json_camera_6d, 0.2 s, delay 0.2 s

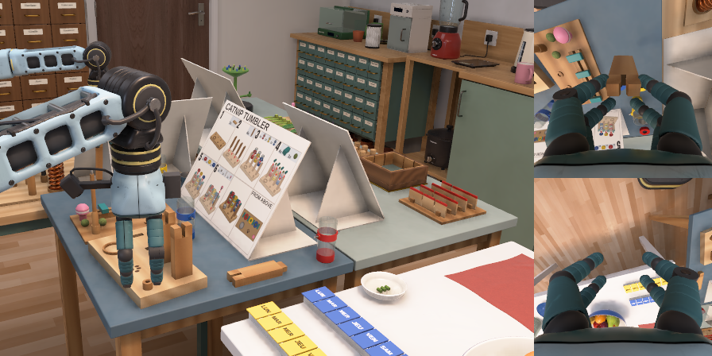R -166 111 779, -4 93 36, -22 -36 91, 50, tips 19 -33 131, 19 33 131, -19 33 131, -19 -33 131. L -433 -103 1577, -2 94 34, -27 -33 90, 35, tips 19 26 131, 19 -25 131, -19 -18 129, -19 18 129. Base. Camera 661, 4 -93 -36
{"right": {"position": [-0.166, 0.111, 0.779], "rotation": [-0.975, 0.045, -0.219, -0.221, -0.357, 0.908], "gripper": 0.050, "thumb": [0.019, -0.033, 0.131], "index": [0.019, 0.033, 0.131], "middle": [-0.019, 0.033, 0.131], "ring": [-0.019, -0.033, 0.131]}, "left": {"position": [-0.433, -0.103, 1.577], "rotation": [-0.962, 0.078, -0.263, -0.274, -0.335, 0.902], "gripper": 0.035, "thumb": [0.019, 0.026, 0.131], "index": [0.019, -0.025, 0.131], "middle": [-0.019, -0.018, 0.129], "ring": [-0.019, 0.018, 0.129]}, "base": [0.000, 0.000, 0.000]}

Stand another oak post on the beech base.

{"right": {"position": [-0.165, 0.111, 0.779], "rotation": [-0.975, 0.046, -0.219, -0.221, -0.358, 0.907], "gripper": 0.050, "thumb": [0.019, -0.033, 0.131], "index": [0.019, 0.033, 0.131], "middle": [-0.019, 0.033, 0.131], "ring": [-0.019, -0.033, 0.131]}, "left": {"position": [-0.375, -0.081, 1.473], "rotation": [-0.993, -0.019, 0.114, 0.114, -0.294, 0.949], "gripper": 0.018, "thumb": [0.019, 0.021, 0.129], "index": [0.019, -0.016, 0.129], "middle": [-0.019, -0.019, 0.129], "ring": [-0.019, 0.018, 0.129]}, "base": [0.000, 0.000, 0.000]}
